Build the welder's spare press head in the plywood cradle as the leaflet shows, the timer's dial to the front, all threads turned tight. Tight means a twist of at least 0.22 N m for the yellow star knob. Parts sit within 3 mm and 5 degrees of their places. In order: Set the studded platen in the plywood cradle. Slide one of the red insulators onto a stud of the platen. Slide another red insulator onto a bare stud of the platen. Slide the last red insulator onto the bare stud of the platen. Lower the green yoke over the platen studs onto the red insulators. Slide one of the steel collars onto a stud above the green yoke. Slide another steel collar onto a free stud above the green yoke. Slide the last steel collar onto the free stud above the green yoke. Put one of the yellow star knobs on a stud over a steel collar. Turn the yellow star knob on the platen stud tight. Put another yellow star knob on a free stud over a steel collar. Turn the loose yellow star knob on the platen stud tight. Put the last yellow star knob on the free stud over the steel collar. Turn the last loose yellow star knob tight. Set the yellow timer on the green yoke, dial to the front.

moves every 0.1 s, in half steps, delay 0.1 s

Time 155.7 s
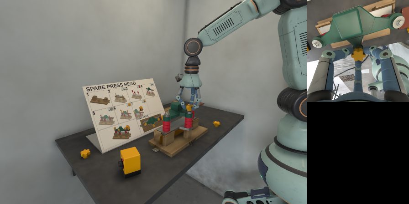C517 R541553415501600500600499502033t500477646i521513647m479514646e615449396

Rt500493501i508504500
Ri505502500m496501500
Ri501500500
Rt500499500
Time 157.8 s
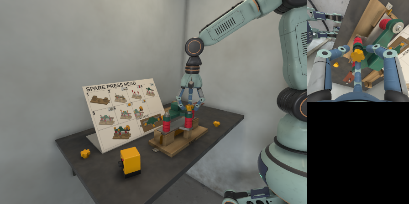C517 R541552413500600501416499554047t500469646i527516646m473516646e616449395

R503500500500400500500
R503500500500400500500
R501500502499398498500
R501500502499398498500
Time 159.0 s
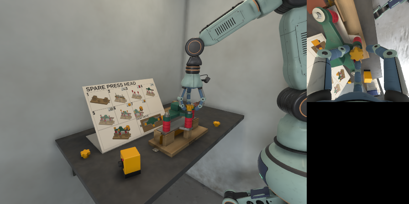C517 R541552414500600500514500401047t500469646i527516646m473516646e616449395

R498500501500398500500
R498498501499404498500
R498498501499418498500
R497500500500442500500
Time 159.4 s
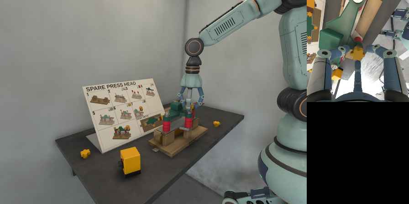C517 R541552414500600500577500436047t500469646i527516646m473516646e616449395

R499500498501470502500
R500500500500490500500
hold
hold
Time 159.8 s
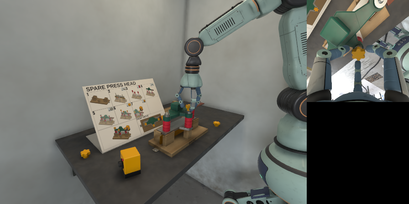C517 R541552414500600500588500452047t500469646i527516646m473516646e615449395

Rt500504500i496498500m504498500
R502500499
Rt500504500
Rt500504500i496498500m503498500
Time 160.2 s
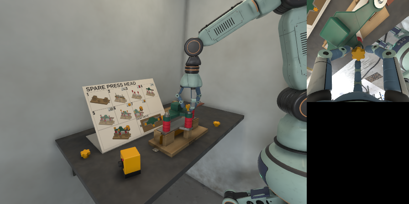C517 R541552414500600500588500452040t500472646i524514646m476514646e616449395

R501500502t500504500m503498500
Rt500504500i499500500m503498500
R500500500t500499500i501500500m503498500
Rm504498500
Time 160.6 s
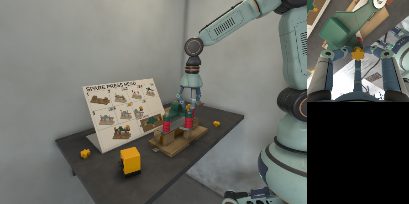C517 R541552414500600500588500452036t500474647i523514647m479512646e616449395

Ri501500500m501499500
Rt500511496i487493495m511494495
Rt500519492i479488489m519489489
Rt500516494i482489491m517490491
Rt500517493i480487489m520488489
Rt500520491i476485487m523487486
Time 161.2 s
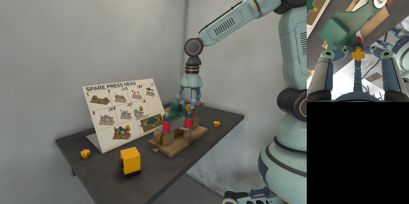C517 R541552414500600500588500452031t500476646i521513646m481511646e616449395

R500500500500504500500
R500500500500524500500
R500498500500550500500
R501500502500576500500
R503500500501592502500
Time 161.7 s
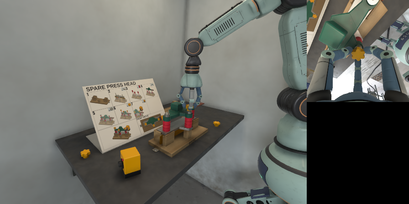C517 R541553414500600500572500431031t500477646i521513646m481511645e616449395

R502500499501600502500t500521490i475485485m524486485
R502500499500604500500t500524488i472483482m527485482
R502500499500602500500t500526486i469482479m530483479
R502500499500602500500t500527485i468481478m532483478
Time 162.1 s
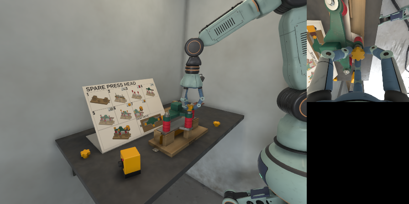C517 R541553415500600500506500400030t500477646i521513646m481510645e616449395

R503498497500604500500
R503498497500602500500
R503500497500602500500
R502498496500602500500
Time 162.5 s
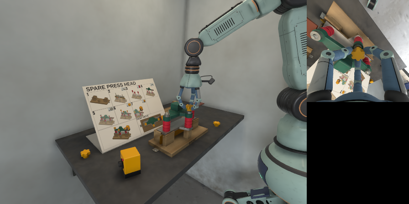C517 R541553415500600500435500424030t500477646i520513646m481510645e616449395

R502498496500602500500
R502500496500600500500
R501498494500600500500
R501498494500602500500
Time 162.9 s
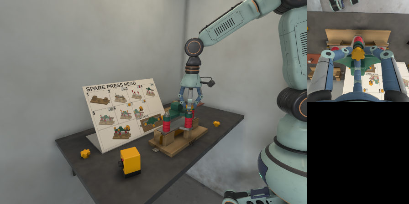C517 R541553415500600500401500489030t500477646i520513645m481510645e616449395

R499500496500602500500
R499500496500602500500i470479478m533484477
R499498496500602500500
R499498496500602500500
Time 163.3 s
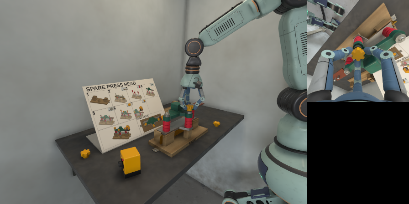C517 R541553415500600500421500561030t500477646i520513645m481510646e616449395

R498500494500600500500
R496500495500604500500
R497498497500602500500
R497498497501600502500
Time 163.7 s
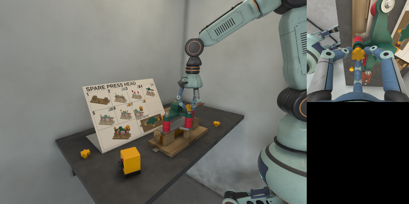C517 R542553415500600500485500599030t500477645i520513645m481511646e616449395

R497500497503602500500
R496498498500602500500
R496498498500602500500
R497500500500602500500
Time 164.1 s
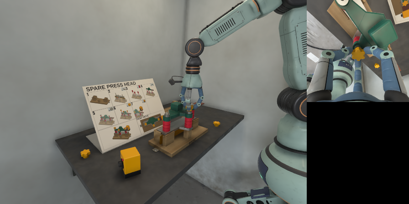C517 R541553414500600500557500582030t500477645i521513646m481511645e616449395

R497498500500602500500
R497498500501598502500
R498500501501582502500
R498498501500560500500
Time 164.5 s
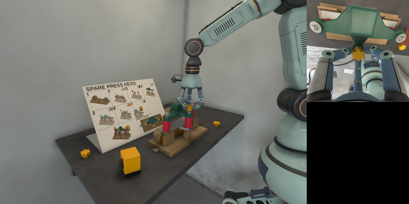C517 R541553414500600500597500523030t500477645i521513646m482511645e616449395

R498498501500532500500
Rt500524488i471481481m529485481
Rt500525487i470480479m531484479
Rt499526486i468479477m532483477
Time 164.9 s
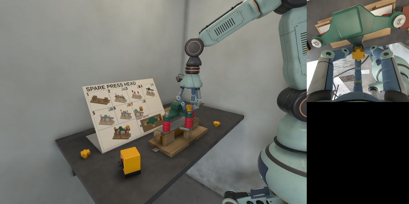C517 R541553414500600500600500502031t500477646i521513646m481511646e616449395

Rt500520491i475483485m525487485
Rt500507497i491494496m509495496
Rt500499500i501500500m499500500
Rt500497500i502501500m498502500
R500500500t500495500i504502500m496502500
Rt500494500i505502500m494504500
Rm494503500
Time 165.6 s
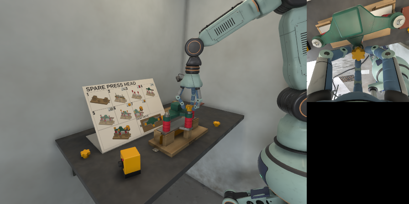C517 R541553414500600500600500502041t500471646i525515646m477514646e616449395

hold
R500500500500496500500
R500500500500474500500t500499501
R500500500500448500500
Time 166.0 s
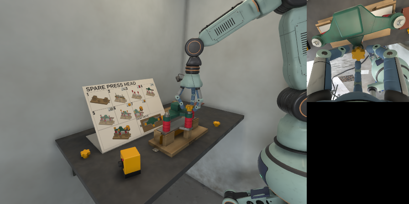C517 R541553414500600500599500511048t500469646i527516646m473516646e616449395

R500500500499424498500
R500500500499408498500
R500500500500400500500
R500500500500398500500m500500501
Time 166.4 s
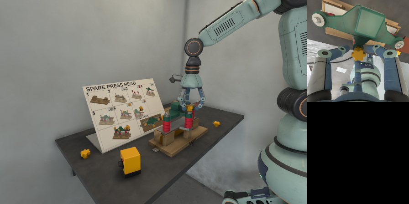C517 R541553414500600500573500569048t500468647i528516646m472516646e616449395

R500500500500400500500
R500500500497400500500
R500500500497398500500
R500500500500396500500
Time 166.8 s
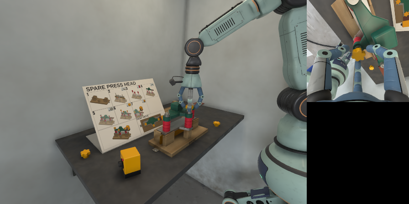C517 R541553414500600500505500600048t500468647i528516646m472516647e616449395

R500500500500400500500
R500500500500398500500
R500500500499398498500
R500500500499400498500
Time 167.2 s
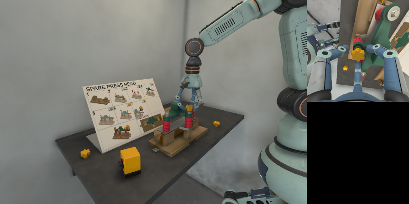C517 R541553414500600500435500576048t500468647i528516646m472516647e616449395

R500500500500398500500
R500500500500398500500
R500500500499398498500
R500500500499400498500
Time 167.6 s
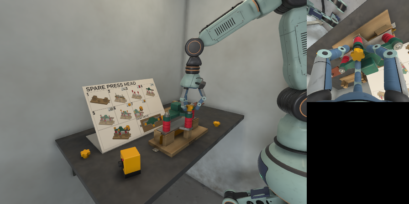C517 R541553414500600501401500510048t500468647i528516646m472516647e616449395

R500500500498398501500
R500500500498398501500
R500500500500398500500
R500500500500400500500
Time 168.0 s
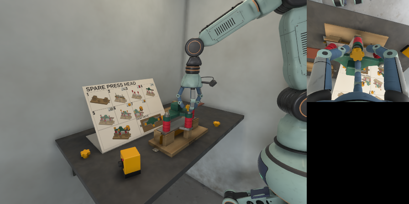C517 R541553414499600500421500438048t500468647i528516646m472516647e616449395

R500500500499400498500
R500500500499398498500
R500500500500398500500
R500500500500400500500
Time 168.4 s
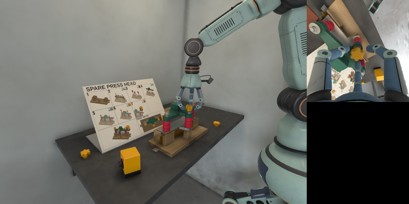C517 R541553414500600500485500401048t500468647i528516646m472516647e616449395

R500500500500398500500
R500500500500398500500
R500500500500400500500
R500500500500402500500
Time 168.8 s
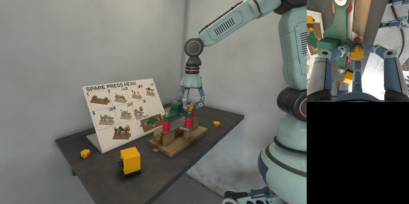C517 R541553414500600501558500419048t500468647i528516646m472516647e616449395

R500500500498420501500
R500500500498442501500
R500500500500470500500
hold
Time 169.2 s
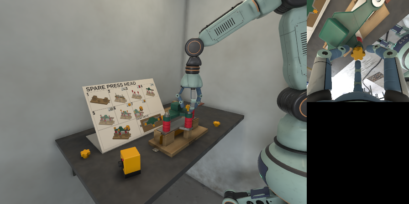C517 R541553414500600500588501452048t500468647i528516646m472516647e616449395

hold
Rt500506500i497498501m505497500
hold
Rt500506500i496497500m505497500
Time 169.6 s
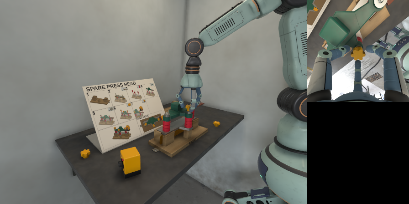C517 R541553414500600500588500452041t500473647i526515647m476514647e616449395

Rt500506500i495497500m505497500
Rt500506500i495497500m505497500
Rt500503500i495497500m505497500
R501500502t500500499i499499499m505497499
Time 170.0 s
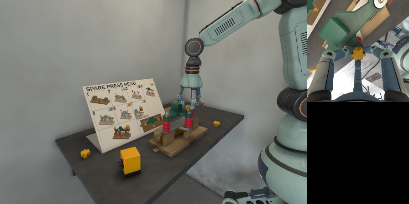C517 R541553414500600500588501452031t500477647i522513647m481511647e616449395

Rt500507497i493496497m507496497
Rt500518492i480488489m520489489
R500500500t500524489i473485484m526485483
hold
Ri475485485
R500498500500504500500t500521490
R500500500500524500500
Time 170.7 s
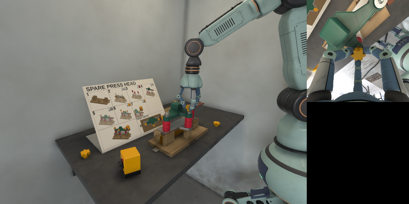C517 R541553414500600500587501451028t500479646i520512646m482511646e616449395

R502500499500550500500
R502500499500576500500
R502500499500592500500t500523489i473484484m526484483
R502500499500602500500t500525487i470483481m529482480
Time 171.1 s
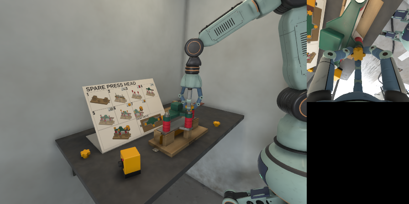C517 R541553415499600500551501414027t500479647i520511646m483511646e616449395

R502500499500602500500t500528484i467481477m531481476
R502500499500604500500t500529483i466481476m533480475
R502500499500602500500i467481476
R502498499500600500500
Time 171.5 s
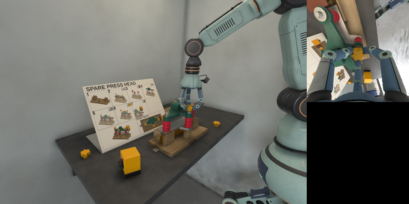C517 R541553415499600501478500402027t500479646i519511646m482510646e616449395

R500498497500602500500
R500500497500602500500
R500500497500602500500
R500498497500602500500
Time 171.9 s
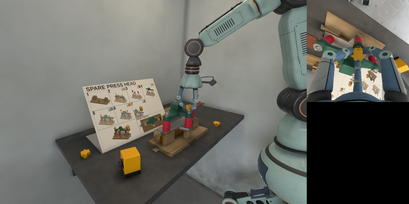C517 R541553415500600501417500444027t500479646i519512646m482510646e616449396

R500498497500604500500
R499500496500604500500
R499498496500604500500
R499498496501602502500
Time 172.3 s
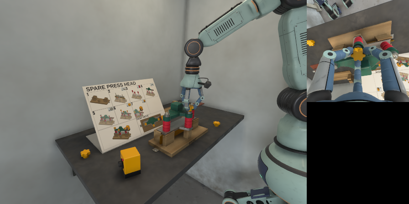C517 R541553415500600500402500517027t500479646i519512646m482510646e615449396

R499500496501602502500i469479477m534481474
R497498497500604500500
R497498497500604500500
R497498497501602502500
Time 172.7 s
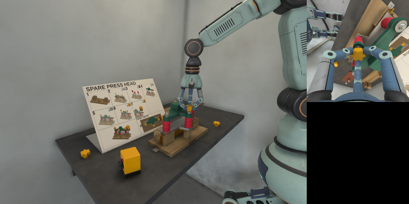C517 R541553415501600500441500581027t500479646i519512646m482510646e615449396

R497498497501602502500
R497498497501604502500
R496498498501602502500
R497498500501602502500
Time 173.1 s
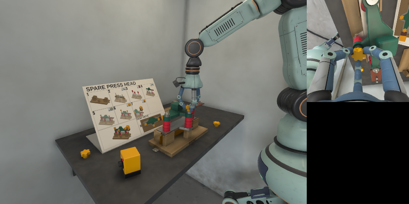C517 R541553415500600501514499599027t500479646i519512646m482511646e616449395

R497498500500600500500
R497498500500602500500
R497498500501602502500
R497498500501602502500
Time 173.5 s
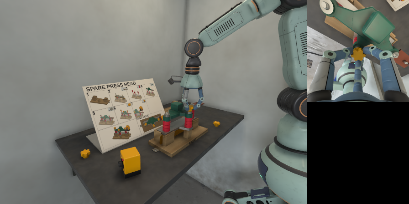C517 R541553414500600500578500563027t500479646i520512646m482511646e616449395

R498498501500600500500
R498500501500582500500
R500500500502558499500
R500498500502532499500
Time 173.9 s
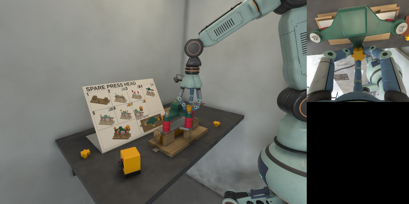C517 R541553414500600500600500507027t500479646i520511646m483511646e615449396

Rt500523488i473483483m527482480
Rt500520490i476484486m524484484
hold
Rt500516493i482488490m519488489
Rt500506498i493496497m507496497
Rt500499500i501500500m499501500
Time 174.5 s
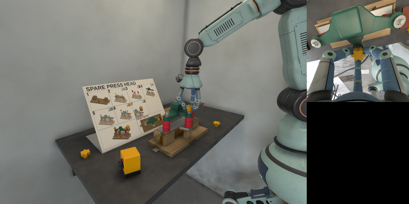C517 R541553414500600500600500503030t500478647i521512647m481511647e615449396

Rt500497500i502501500m498501500
Rt500496500i504502500m496502500
Rt500491499i507504499m491505499
Rt500493500i506503500m492504500
Ri503502500m495503500
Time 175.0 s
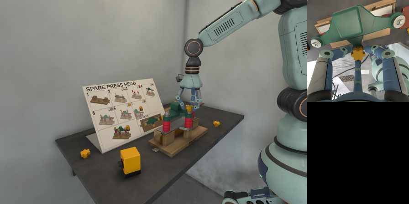C517 R541553414500600500600500503045t500469646i527516646m474515646e615449396

R500500500500496500500m499501500
R500500500500474500500
R500500500500450500500
R500500500498426501500
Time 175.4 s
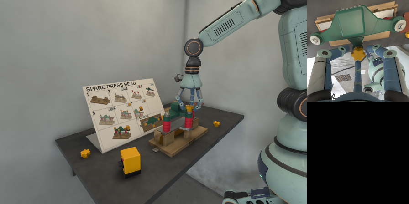C517 R541553414500600501598500522048t500468647i527516646m473516647e615449395

R500500500498408501500
R500500500500400500500
R500500500500398500500
R500500500499396498500
